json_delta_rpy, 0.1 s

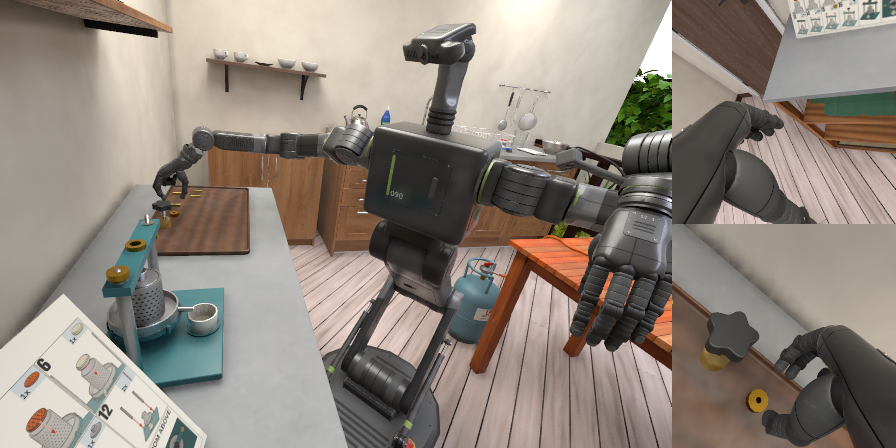R 299 -747 86, 0 1 -100, 84 -54 0, 42, tips 15 19 124, 24 75 125, 7 75 126, -10 40 66, -21 39 60. L 342 365 296, 0 0 -100, -100 1 0, 96, tips 15 12 123, 21 -106 124, 4 -106 125, -13 -107 122, -28 -104 102. Base. Camera 835 276 535, -76 -50 -42, -59 80 13

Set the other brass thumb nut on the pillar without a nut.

{"right": {"position": {"x": -0.8, "y": -1.1, "z": -8.9}}}
